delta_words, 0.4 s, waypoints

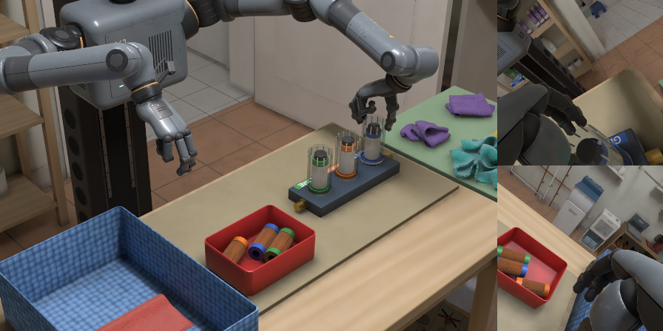R -157 911 1442, 0 100 0, 65 0 -76, 48, tips 17 14 124, 26 79 125, 6 79 125, -13 40 66. L 301 1000 1761, 0 100 0, 80 0 -60, 55, tips 17 -9 123, 27 -81 125, 6 -81 125, -14 -43 56. Base. Camera 1990, 0 54 84, 100 1 0

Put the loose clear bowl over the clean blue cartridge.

R right 0 close 1t500500500i500500500m500500500r500500499 L right 1 ccw 34 open 14t500505500i501492500m500492500r500501505 B500500499
